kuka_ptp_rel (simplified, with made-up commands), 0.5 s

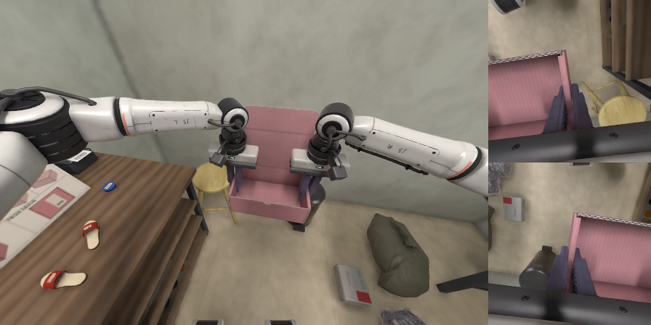R joints 78 42 -78 104 -98 97 -108, 453 -186 782, 0 -1 -100, 19 98 -1, 8. L joints 96 13 -103 80 -82 80 -125, 495 29 776, 1 1 -100, 19 98 1, 8. Torso joints 231. Base. Head 0 43. Camera 153 0 1206, 73 0 -68, 0 -100 0

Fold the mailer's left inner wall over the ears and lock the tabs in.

R: PTP_REL {A1 0.05, A2 0.13, A3 0.04, A4 0.33, A5 0.02, A6 0.04, A7 0.20}
R: GRIP(6.9)
L: PTP_REL {A1 0.13, A2 0.12, A3 0.02, A4 0.38, A5 -0.04, A6 -0.01, A7 0.26}
L: GRIP(7.1)
SET_base({forward 65.3, left 0.0, turn_left 0.00})
